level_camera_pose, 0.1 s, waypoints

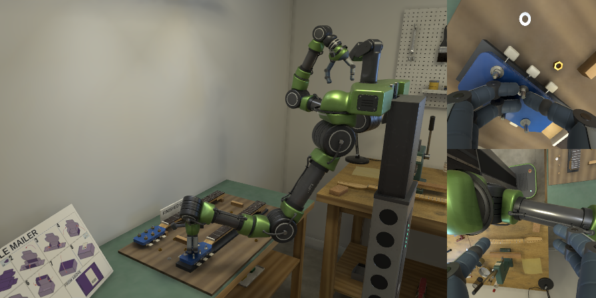R 556 125 1697, 12 98 -13, -81 17 56, 90, tips 0 -54 146, 12 53 147, -12 53 147. L -115 762 1235, 0 100 6, -2 -6 100, 3, tips 0 11 130, 12 -11 131, -12 -7 130. Base. Camera 1672, 0 27 96, 100 -1 0
R639531674512598487419517556090t500500500i500500500m500500500 L471691559500600506498494600003t500500500i500500500m500500500 B500500500

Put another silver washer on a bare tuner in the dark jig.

R639531674511599487418516556090 L471691559500600507499493600007t500502500i500497500m500497500
